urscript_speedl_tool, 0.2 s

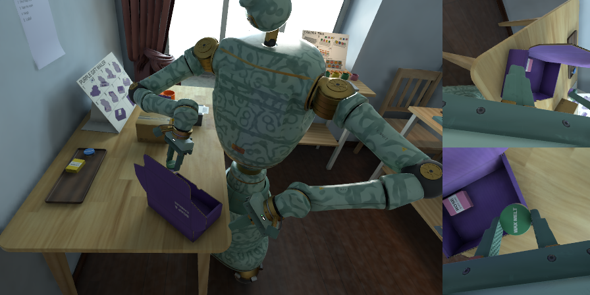R -111 624 679, -20 97 -16, -65 0 76, 42. L 105 630 438, -72 69 4, -59 -65 48, 0. Base. Camera 1516, 7 61 79, 99 -11 0

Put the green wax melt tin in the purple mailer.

speedl(in_tool([-0.053, -0.216, 0.027, 0.10, 0.00, -0.28]), a=5) # right
rq_move(180) # right
speedl(in_tool([0.000, 0.000, 0.000, 0.00, 0.00, 0.00]), a=5) # left
rq_move(255) # left
set_base([0.000, 0.000, 0.00])
